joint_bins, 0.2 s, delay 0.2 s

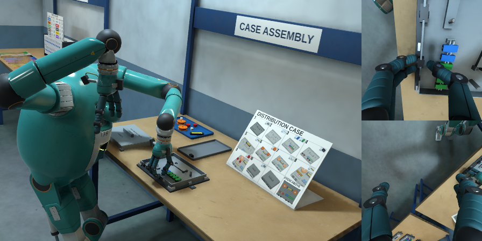R joints 119 110 -70 113 122 -115 -53, 298 -400 381, 1 0 -100, 0 100 0, 126, tips 0 -75 146, 12 74 147, -12 74 147. L joints 92 25 -79 93 -97 84 136, 402 -46 38, -3 1 -100, 65 76 -1, 19, tips 0 18 145, 12 -18 147, -12 -18 147. Torso joints 467. Base. Camera 678 -1378 780, -15 93 -34, 98 19 9

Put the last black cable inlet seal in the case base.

128 128 128 128 128 128 128 255 128 128 128 128 128 128 128 128 128 130 142 130 133 135 131 66 44 128 128 128 128 128 128 128 128 128 128 128 128 128
